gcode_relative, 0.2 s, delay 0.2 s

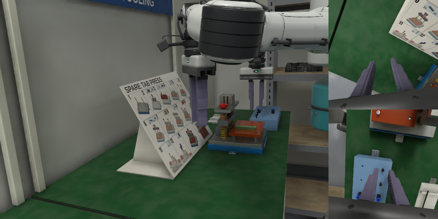R 400 -246 94, 0 0 -100, 98 22 0, 24. L 360 300 178, 0 0 -100, 75 -67 0, 39. Base. Camera -11 934 370, 59 -78 -22, -80 -60 -6

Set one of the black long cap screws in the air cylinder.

T1 G91 G1 X-0.6 Y-0.5 Z-6.5
